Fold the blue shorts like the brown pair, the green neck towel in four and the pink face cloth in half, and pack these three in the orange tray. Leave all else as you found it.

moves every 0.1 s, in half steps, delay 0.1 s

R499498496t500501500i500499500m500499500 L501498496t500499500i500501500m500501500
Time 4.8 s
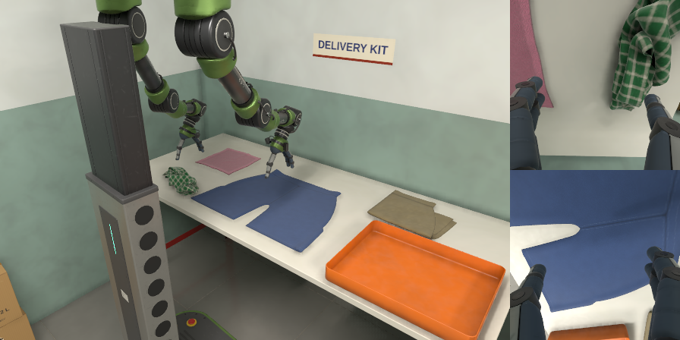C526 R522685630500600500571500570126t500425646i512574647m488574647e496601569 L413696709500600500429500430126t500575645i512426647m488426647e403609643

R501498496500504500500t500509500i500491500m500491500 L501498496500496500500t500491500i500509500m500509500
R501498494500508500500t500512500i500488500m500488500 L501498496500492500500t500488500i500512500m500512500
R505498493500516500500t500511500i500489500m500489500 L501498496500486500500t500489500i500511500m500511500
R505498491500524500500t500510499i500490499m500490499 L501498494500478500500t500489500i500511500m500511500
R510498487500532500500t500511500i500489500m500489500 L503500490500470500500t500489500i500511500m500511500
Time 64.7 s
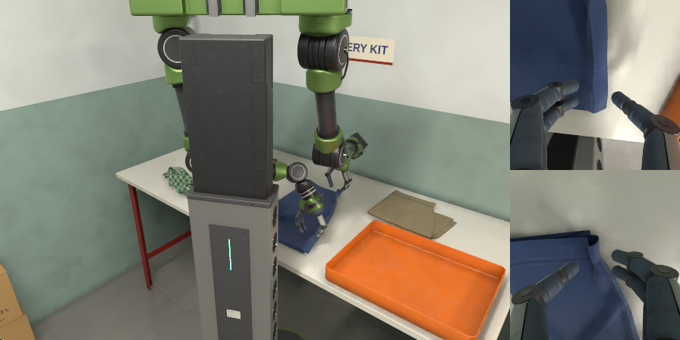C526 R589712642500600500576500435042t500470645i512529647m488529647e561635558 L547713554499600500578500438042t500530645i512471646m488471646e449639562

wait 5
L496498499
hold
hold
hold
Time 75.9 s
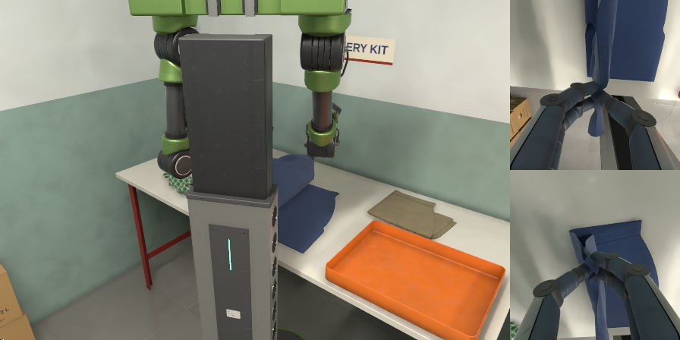C526 R564683666500600500575500433000t500492645i512503647m488504647e556631570 L500658595501600500575500433000t500507645i512496647m488495647e430638553

R480488516 L471484522
R484490512 L482492512
R491494507
hold
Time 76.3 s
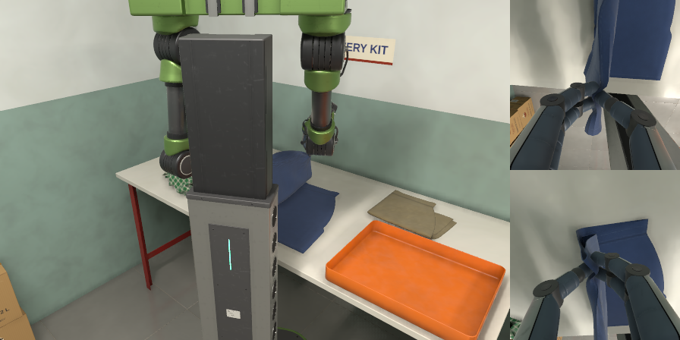C526 R560681669500600500574500433000t500492645i512503647m488504647e555630573 L495656599500600500574500433000t500507645i512496647m488495647e432638553

hold
hold
hold
hold
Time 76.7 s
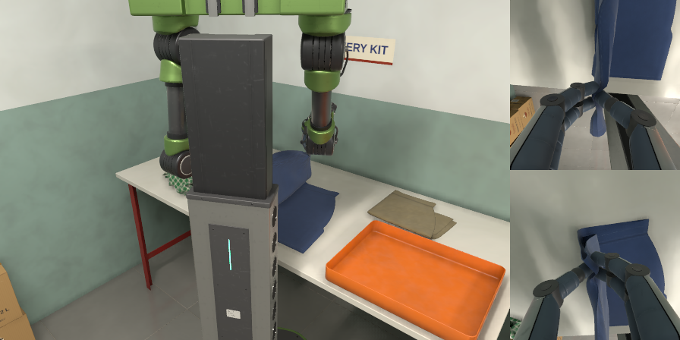C526 R560681670500600501574501433000t500492645i512503647m488504647e555630573 L495656599500600500574500433000t500507645i512496647m488495647e432638553

hold
R501500496 L501498496
hold
hold
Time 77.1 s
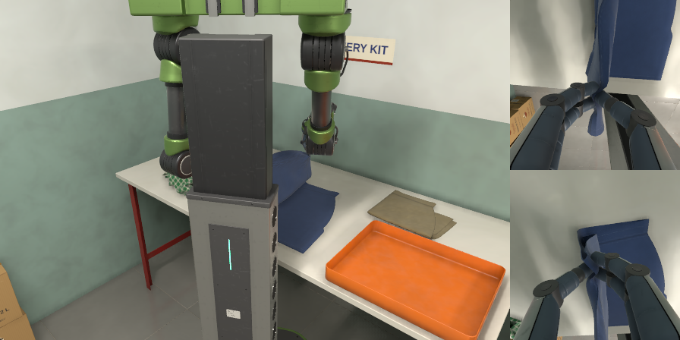C526 R560681670500600501574501433000t500492645i512503647m488504647e555630573 L495656599500600500574500433000t500507645i512496647m488495647e432638553

R500498498
hold
hold
hold
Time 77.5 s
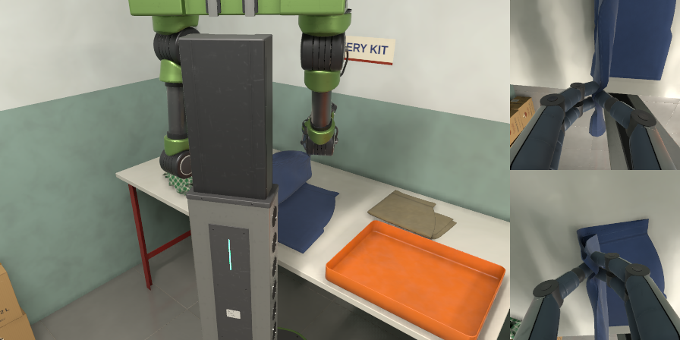C526 R560681669500600501574501433000t500492645i512503647m488504647e555630573 L496656599500600500574500433000t500507645i512496647m488495647e432638553

hold
hold
hold
hold
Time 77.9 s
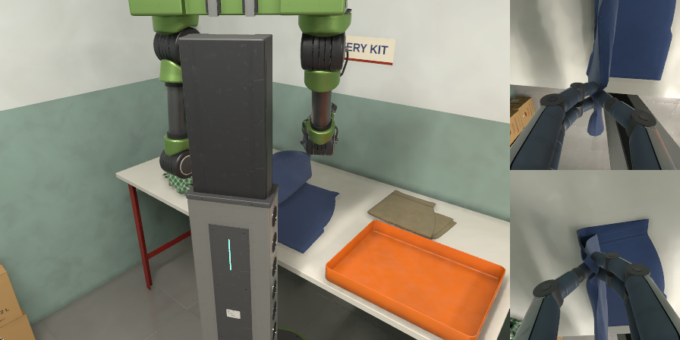C526 R560681669500600501574501433000t500492645i512503647m488504647e555630573 L496656599500600500574500433000t500507645i512496647m488495647e432638553

hold
hold
hold
hold
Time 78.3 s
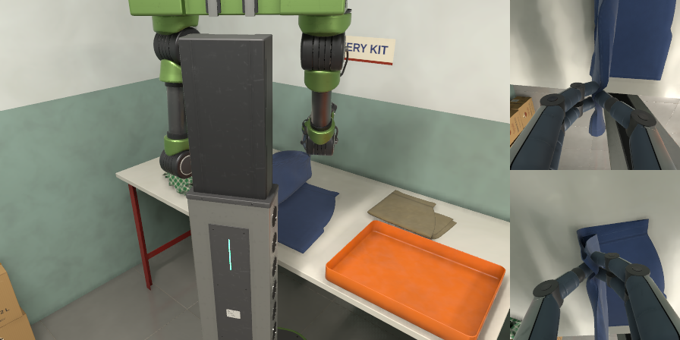C526 R560681669500600501574501433000t500492645i512503647m488504647e555630573 L496656599500600500574500433000t500507645i512496647m488495647e432638553

hold
hold
R500500500 L498506498
R502504500 L498514498
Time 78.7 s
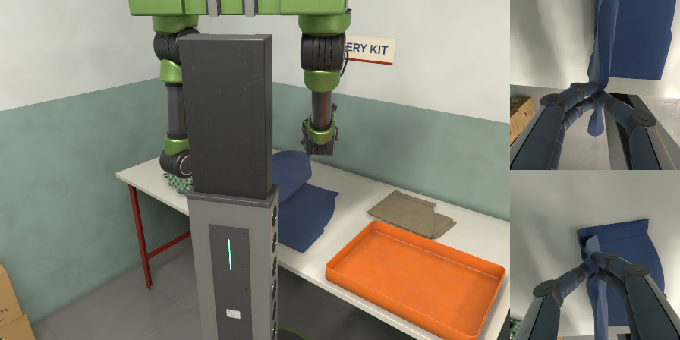C526 R560681669500600501574501433000t500492645i512503647m488504647e555630573 L496656599500600500574500433000t500507645i512496647m488495647e432638553

R502510500 L498526500
R504516497 L500532498
R509522493 L505538493
R516524486 L512540485
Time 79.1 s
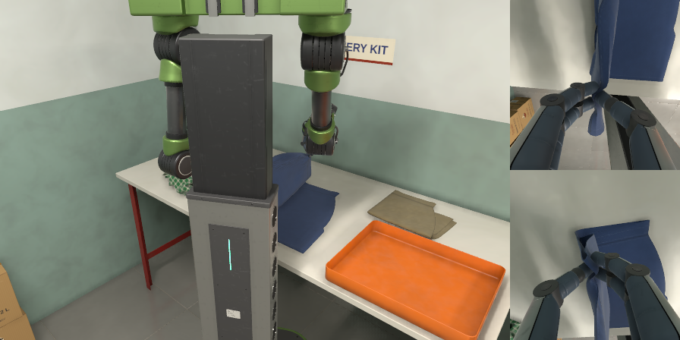C526 R561683670500600501574501433000t500492645i512503647m488504647e555630573 L496661599500600500574500433000t500507645i512496647m488495647e431638551

R523524479 L521536475
R525520475 L530530468
R528518473 L535526462
R528516473 L537526462
